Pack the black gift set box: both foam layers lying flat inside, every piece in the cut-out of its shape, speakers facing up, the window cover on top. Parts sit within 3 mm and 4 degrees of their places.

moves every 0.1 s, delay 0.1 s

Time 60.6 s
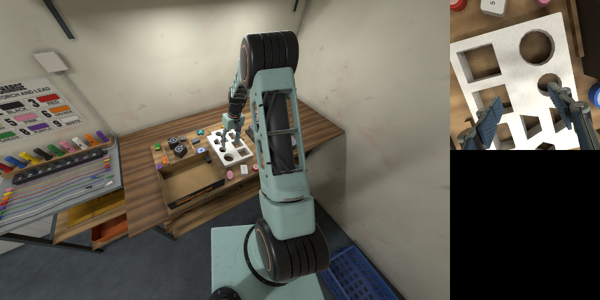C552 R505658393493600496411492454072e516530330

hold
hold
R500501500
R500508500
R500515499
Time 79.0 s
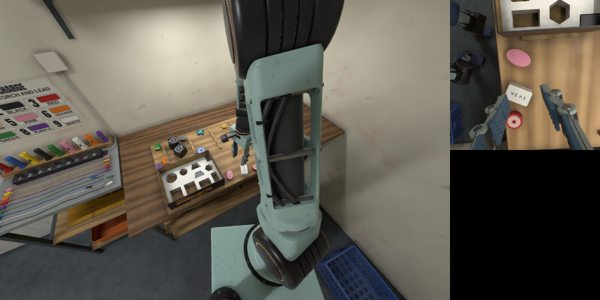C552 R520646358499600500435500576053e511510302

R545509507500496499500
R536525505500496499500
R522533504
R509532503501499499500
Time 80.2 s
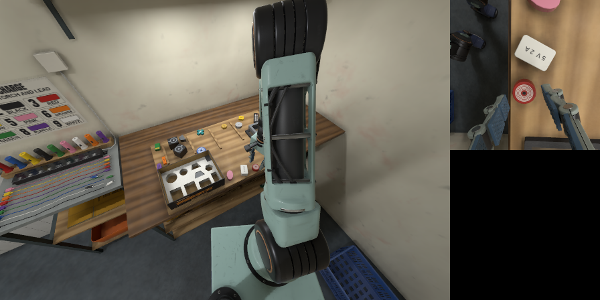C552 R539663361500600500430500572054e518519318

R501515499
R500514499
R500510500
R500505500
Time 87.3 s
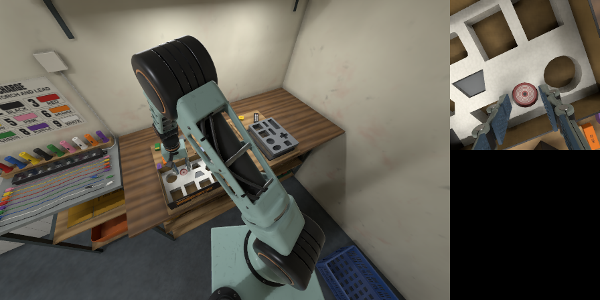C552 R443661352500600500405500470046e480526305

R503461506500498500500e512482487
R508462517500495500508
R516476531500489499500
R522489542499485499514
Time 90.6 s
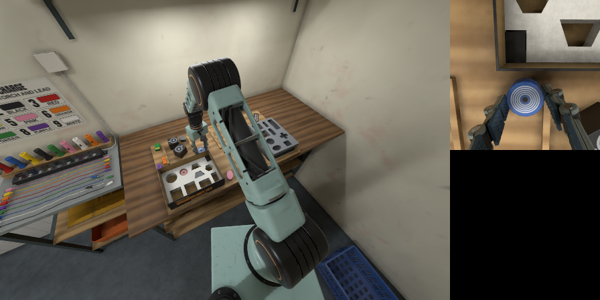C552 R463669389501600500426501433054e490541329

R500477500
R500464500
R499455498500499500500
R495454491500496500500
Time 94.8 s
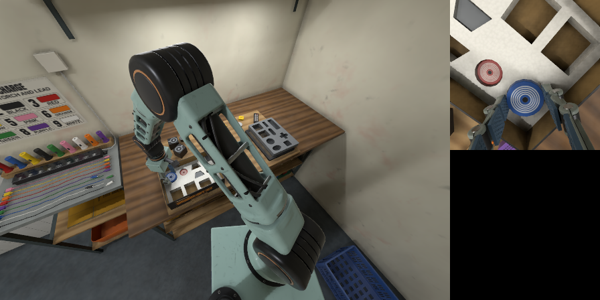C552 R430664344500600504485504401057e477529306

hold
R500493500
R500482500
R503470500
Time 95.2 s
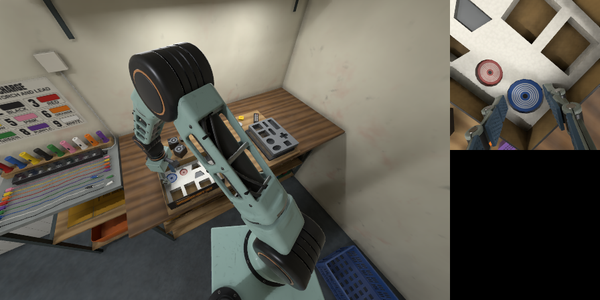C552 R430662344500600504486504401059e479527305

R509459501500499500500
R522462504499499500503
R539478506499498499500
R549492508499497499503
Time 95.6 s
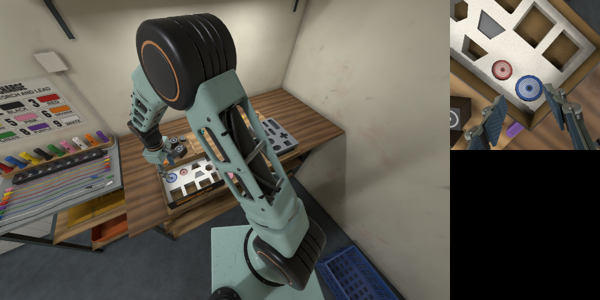C552 R437647345499600504487504401062e490517301

R552498508499497499500
R554500508499498499500
R554500508499498500500
R553500508499497499504
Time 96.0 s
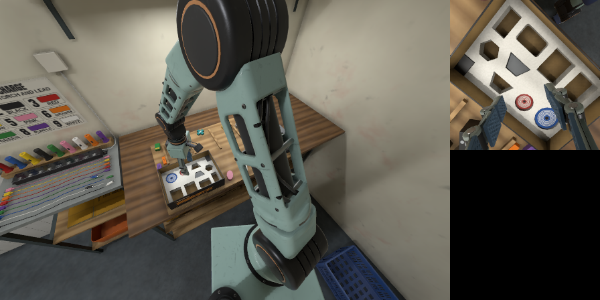C552 R460646348500600503491503400063e503511301

R554500508499497499500
R553500508500497499500
R553500509500498499500
R553500508499498499503
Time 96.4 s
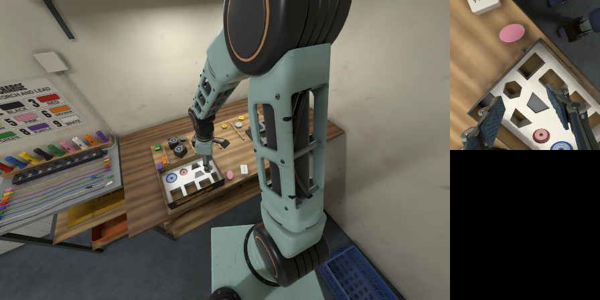C552 R484646351500600502496502400067e514508301

R552500508499497499500
R552500508499497499500
R553501508499497499500
R549508508500498499503e514503507
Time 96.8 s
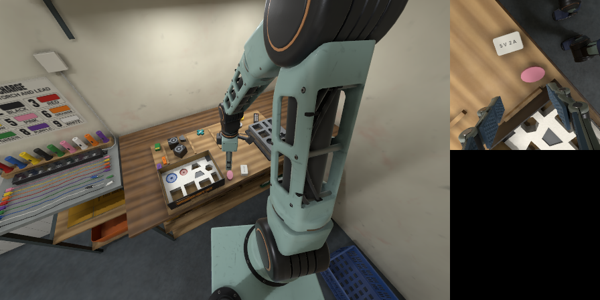C552 R507646355500600501500501400070e524507301

R542521507500498499500
R528530504
R513532503
R502527500
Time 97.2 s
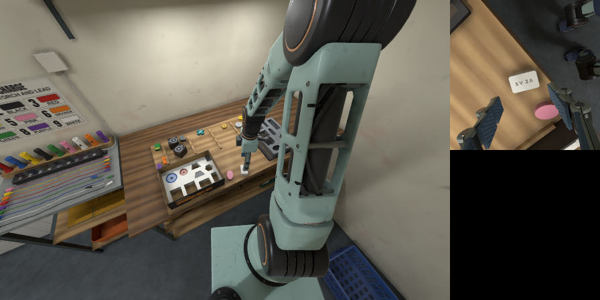C552 R523656357500600500502500400073e528513310

R499518500
R500509500
R500503500
hold
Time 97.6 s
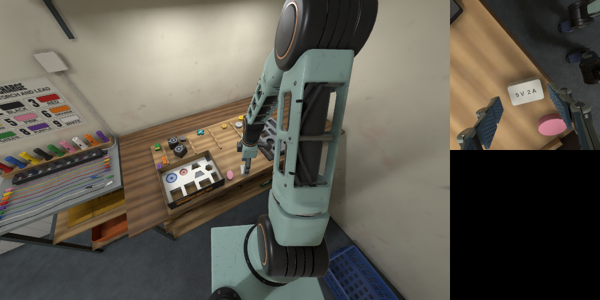C552 R523662357500600500502500400073e527515315

hold
hold
R500507500
R500514499
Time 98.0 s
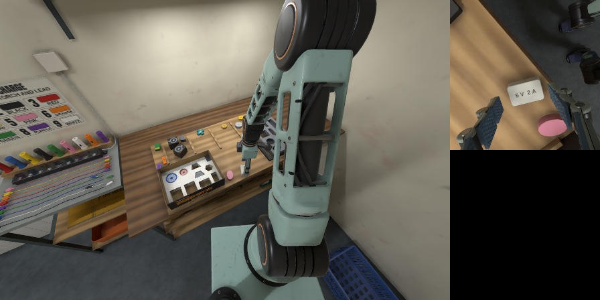C552 R523664357501600500502500400073e527516316

R500515500
R500511500
R500505500
hold
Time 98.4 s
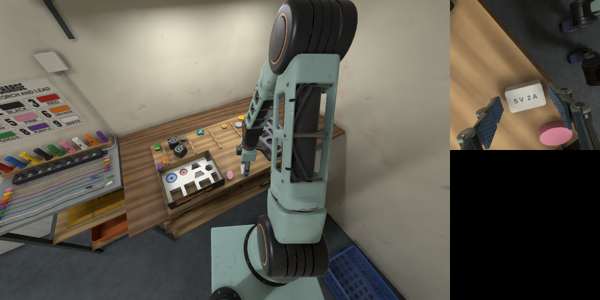C552 R523669357501600500502500400073e527519319

hold
R500500500500500500475
hold
hold
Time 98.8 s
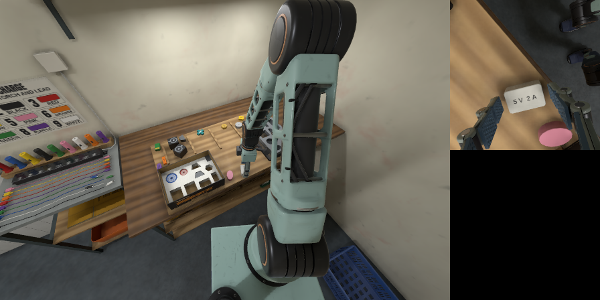C552 R523669357501600500502500400066e527519319

hold
hold
hold
hold
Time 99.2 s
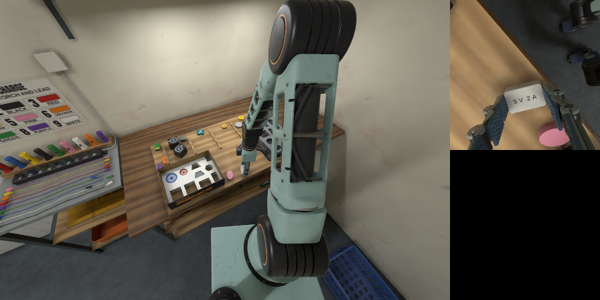C552 R523669357501600500502500400055e527519319

hold
R500488500
R500474500
R500460500
R498453499500501500500
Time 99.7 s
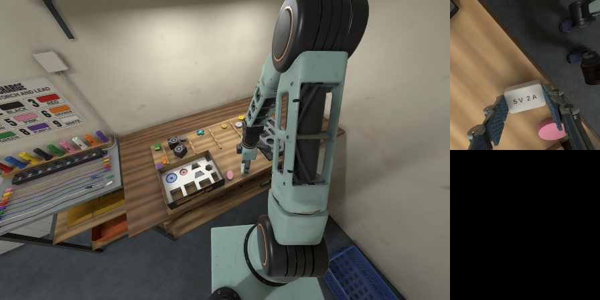C552 R523661357501600501502501400055e528513311

R490455496499506500500
R482464493499512500500
R475479491499516500500
R472493489499517500500
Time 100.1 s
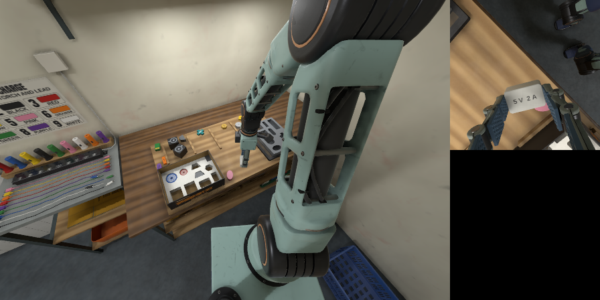C552 R518643355501600501490501401055e525506297

R472499489500518501500
R471500488500518501500
R472500488500518501500
R472500489500518500500
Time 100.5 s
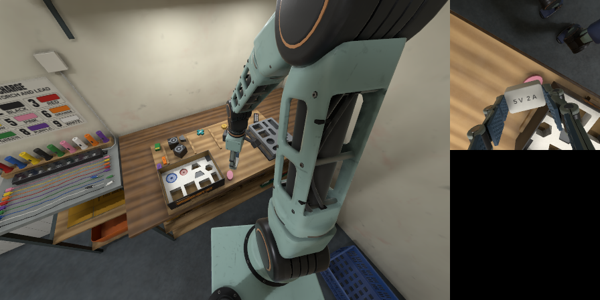C552 R505642350501600500463501407055e520505294

R471500488500518500500
R471500488500518501500
R472500488500518501500
R472500488499518501500
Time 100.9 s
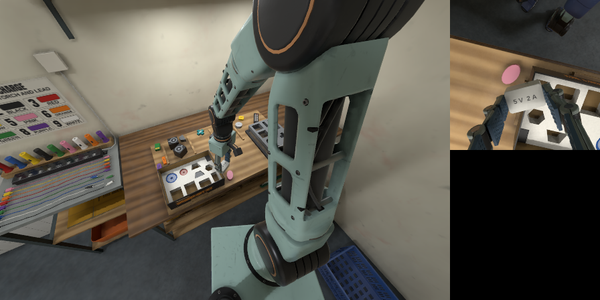C552 R492642345501600501439501421055e515505292

R471500489499518501500
R472501489500518500500
R472505489500518500500
R474513490500517501500
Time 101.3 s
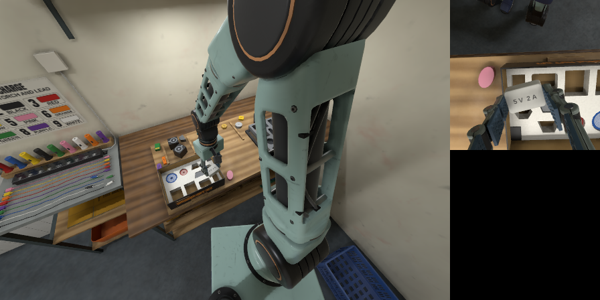C552 R479642340501600500419501441055e508506292

R482526493500512501500
R490535496500506501500
R496531498
R500521499500501500500
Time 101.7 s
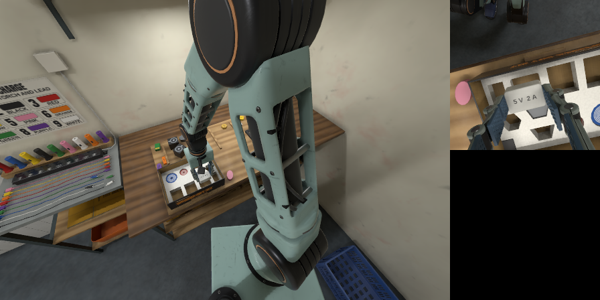C552 R472655337501600500411501454055e500511299

R501512499
R500507500
R500503500
R500501500
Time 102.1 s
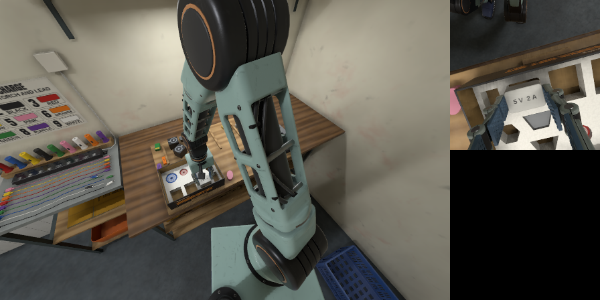C552 R472660337501600500411501455055e498513301

hold
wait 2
R500501500
R500502500
R500503500
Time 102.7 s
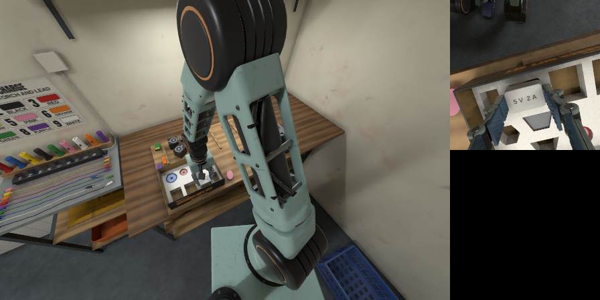C552 R472660337501600500411501455055e498514302

R500503500
R500504500
R500505500
R500506500
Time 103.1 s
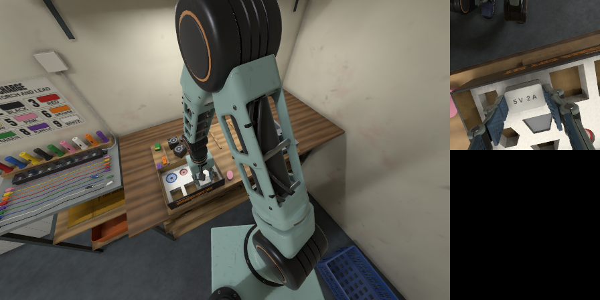C552 R472662337501600500411501455055e497515303

R500506500
R500505500
R500504501
hold
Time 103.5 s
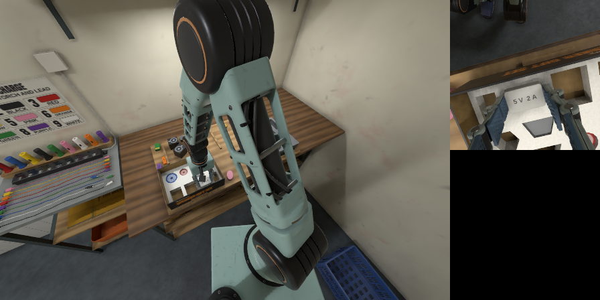C552 R472665337501600500411501455055e495516305

R500500500
hold
hold
R500500500500500500510
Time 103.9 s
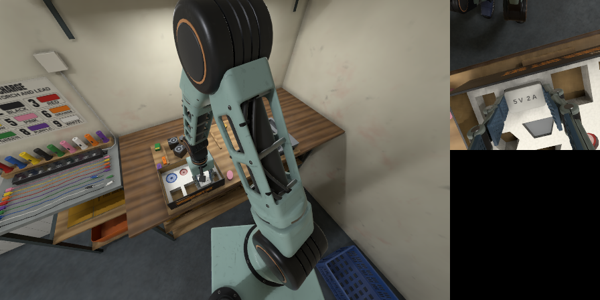C552 R472665337501600500411501455055e495516305

R500500500500500500508
hold
hold
R500494500
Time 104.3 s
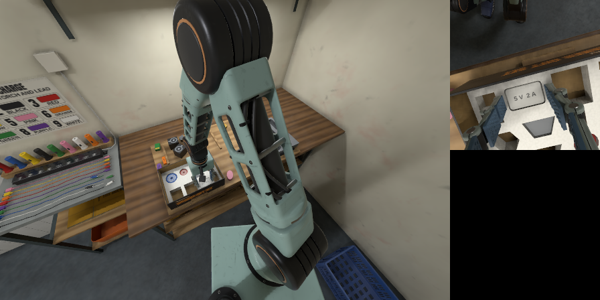C552 R472665337501600500411501455063e495516305

R500482500
R503469502500501500500
R508458506500502500500
R518462514499506500500
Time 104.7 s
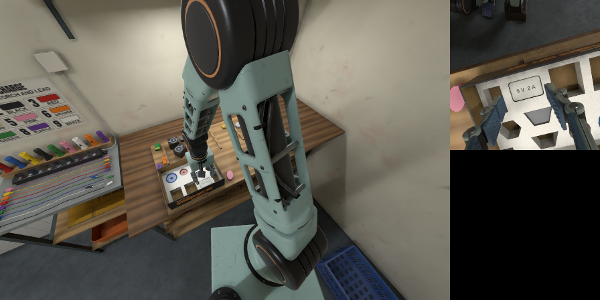C552 R474652338500600501410501456063e503509297

R531478525499511500500e516493495
R539493533500514500497
R542499536500515500497
R543500535500515499500
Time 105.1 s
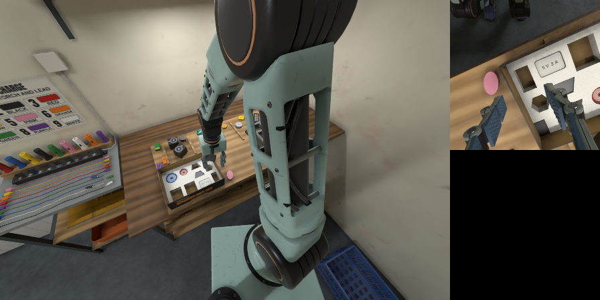C552 R490646351500600500403500474060e509508298

R543500536500515499500
R543500536501514500500
R543500535501514500500
R542500534500515499500
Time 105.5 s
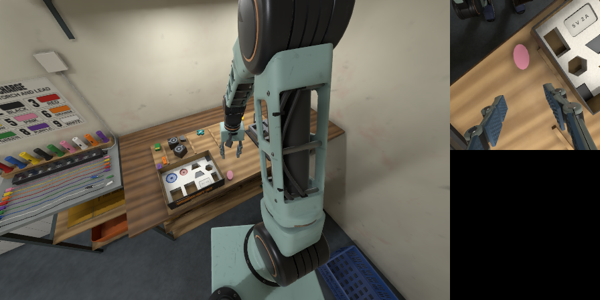C552 R509646367500600500400500496060e514511307

R542500535500515499500
R542501535501514500497
R542500535501515500500
R543500534501515500500
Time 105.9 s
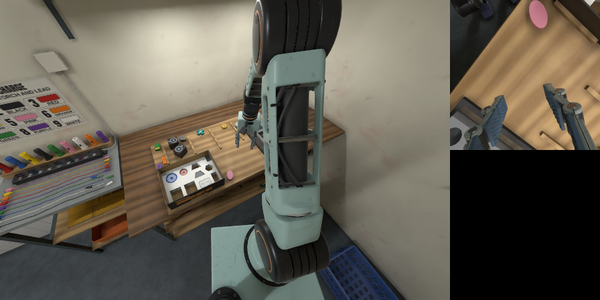C552 R528646382500600499402500519057e519517317

R542500534501514500500
R543500535501515499500
R543500535501515499500
R542501535501515500500
